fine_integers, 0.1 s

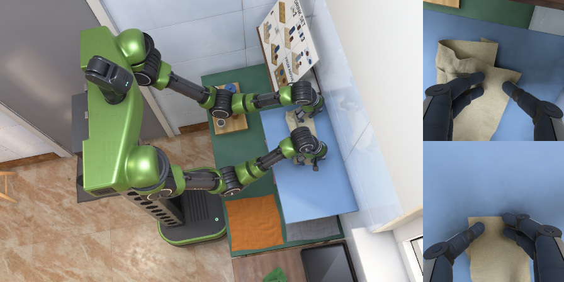R 641 -146 370, -12 2 -99, -98 15 12, 25, tips 0 -21 145, 12 21 147, -12 21 147. L 687 50 370, -12 -1 -99, 99 8 -12, 25, tips 0 21 145, 12 -21 147, -12 -21 146. Base. Camera 350 -612 1825, -6 40 -91, 98 -16 -13
64085,-14647,36966,19978,-23151,-1373,2473,0,-2122,14505,1152,2064,14653,-1151,2058,14678,68698,5022,36983,-20657,-22491,1373,2467,0,2114,14534,1151,-2072,14662,-1152,-2054,14636,0,0,0

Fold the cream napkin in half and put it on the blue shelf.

65038,-14607,36806,19670,-22995,-1885,2592,0,-2195,14560,1152,2077,14647,-1151,2071,14673,68658,4986,36821,-20472,-22280,1933,2588,0,2314,14634,1151,-2085,14657,-1151,-1984,14625,10,-2,-1
